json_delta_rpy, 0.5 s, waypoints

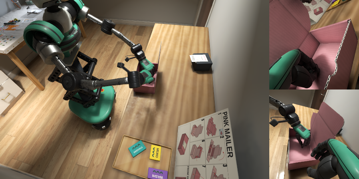R 577 -323 965, -19 26 -95, 64 76 9, 31, tips 15 24 124, 21 70 126, 4 70 125, -12 70 122, -27 72 109. L 618 -158 816, 13 -13 -98, -66 73 -18, 0, tips 13 -46 120, 23 -50 125, 3 -50 124, -13 -51 122, -27 -53 109. Base. Camera 616 -870 1591, -9 61 -79, 100 7 -6

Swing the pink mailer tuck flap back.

{"right": {"position": {"x": 26.0, "y": -13.3, "z": 34.7}, "rotation": {"roll": 11.1, "pitch": 9.4, "yaw": -16.6}, "thumb": {"thumb_x": 0.1, "thumb_y": -0.1, "thumb_z": 0.0}, "index": {"index_x": 0.0, "index_y": 0.1, "index_z": 0.0}, "middle": {"middle_x": 0.0, "middle_y": 0.1, "middle_z": 0.0}, "ring": {"ring_x": 0.0, "ring_y": 0.2, "ring_z": 0.0}, "little": {"little_x": -0.1, "little_y": 0.2, "little_z": 0.0}}, "left": {"position": {"x": -0.3, "y": 2.4, "z": -11.4}, "rotation": {"roll": 0.6, "pitch": 0.8, "yaw": 0.2}, "thumb": {"thumb_x": 0.0, "thumb_y": 3.0, "thumb_z": 0.0}, "index": {"index_x": 0.7, "index_y": -3.8, "index_z": 1.2}, "middle": {"middle_x": 0.3, "middle_y": -0.2, "middle_z": 1.0}, "ring": {"ring_x": 0.0, "ring_y": -0.1, "ring_z": 0.0}, "little": {"little_x": -0.1, "little_y": 0.1, "little_z": 0.0}}}
